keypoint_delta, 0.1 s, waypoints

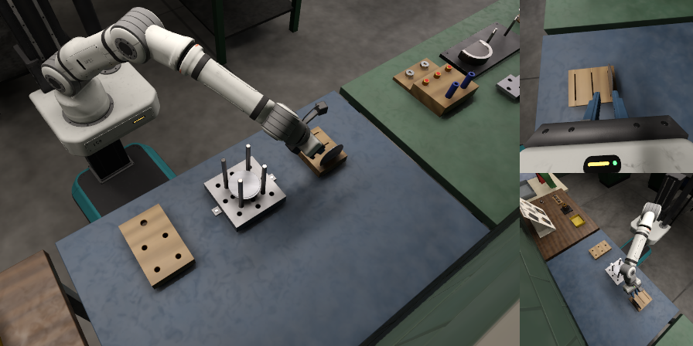R 179 840 622, 53 80 29, 54 -6 -84, 21. Base. Camera 960, 2 84 54, 100 -2 0

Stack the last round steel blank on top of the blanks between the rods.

R516503480493496515496500517 B500500500
